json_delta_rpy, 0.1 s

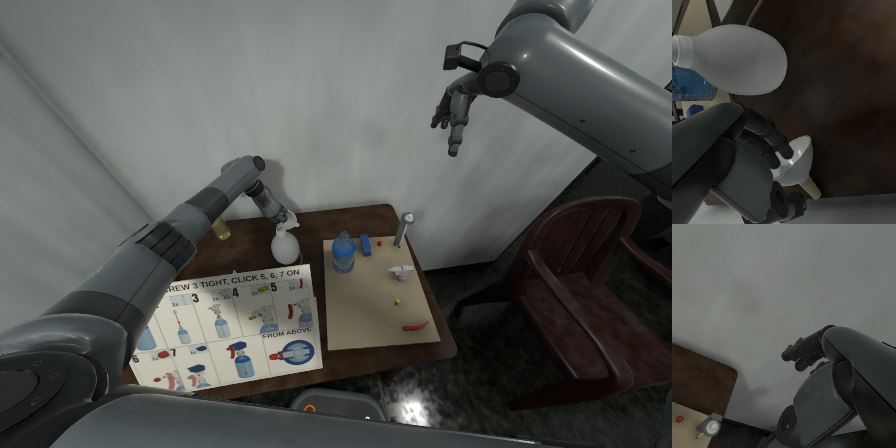R 600 -178 452, -1 0 -100, 100 1 -1, 96, tips 17 -13 122, 29 106 123, 6 107 125, -18 107 121. L 701 288 70, 59 -11 -80, 66 64 40, 36, tips 17 -20 123, 26 -73 125, 6 -73 124, -13 -40 67. Base. Head 6 49. Camera 129 8 681, 66 7 -75, 10 -100 0

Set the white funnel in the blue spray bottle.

{"left": {"position": {"x": 2.3, "y": -0.6, "z": -3.0}}}
